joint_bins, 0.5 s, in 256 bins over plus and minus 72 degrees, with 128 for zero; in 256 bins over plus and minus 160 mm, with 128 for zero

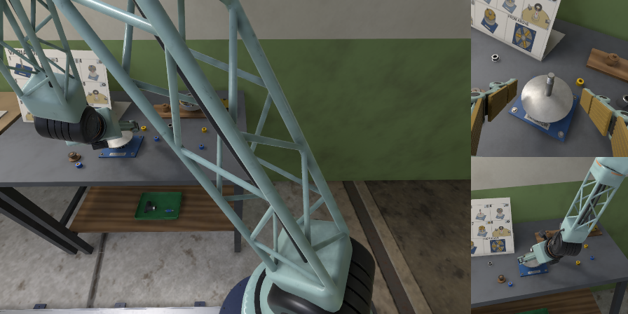R joints -25 30 129 -122 33 -24, 791 174 88, 70 -19 -68, -27 -96 -1, 126. Torso joints 28. Base. Camera 45 163 607, 55 -40 -74, -59 -81 0

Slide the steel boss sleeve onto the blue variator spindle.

135 113 132 149 122 106 183 128 128 128 128
